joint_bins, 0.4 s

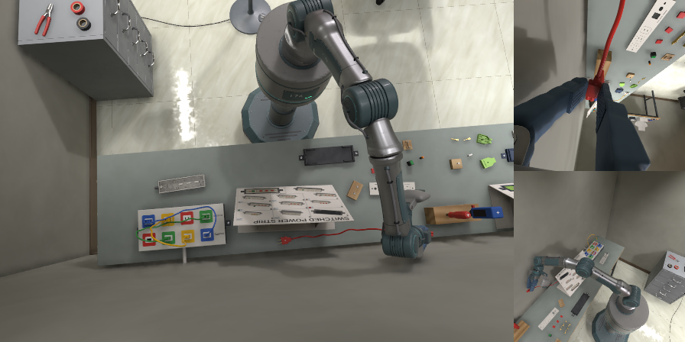R joints -11 59 52 45 68 -89, 749 304 316, -2 67 -75, -99 9 11, 20. Torso joints 305. Base. Camera 638 -237 1307, -14 2 -99, 10 99 1

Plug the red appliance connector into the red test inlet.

140 107 128 161 156 120 28 128 128 128 128
